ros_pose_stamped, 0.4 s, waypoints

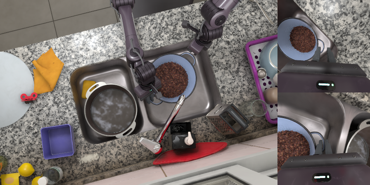R 687 -240 96, 48 0 -88, 36 -91 19, 8. L 520 -11 177, 0 -15 -99, -63 77 -11, 20. Camera 777 -325 1449, -10 3 -99, 25 97 1
right_pose: {position: {x: 0.6870, y: -0.2395, z: 0.0965}, orientation: {x: 0.948, y: 0.201, z: 0.241, w: 0.050}}
right_gripper: {position: 0.0081}
left_pose: {position: {x: 0.5198, y: -0.0110, z: 0.1768}, orientation: {x: 0.335, y: -0.939, z: 0.069, w: 0.025}}
left_gripper: {position: 0.0205}

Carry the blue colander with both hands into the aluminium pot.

right_pose: {position: {x: 0.6928, y: -0.2361, z: 0.0964}, orientation: {x: 0.939, y: 0.241, z: 0.242, w: 0.046}}
right_gripper: {position: 0.0000}
left_pose: {position: {x: 0.5195, y: -0.0110, z: 0.1773}, orientation: {x: 0.336, y: -0.939, z: 0.069, w: 0.025}}
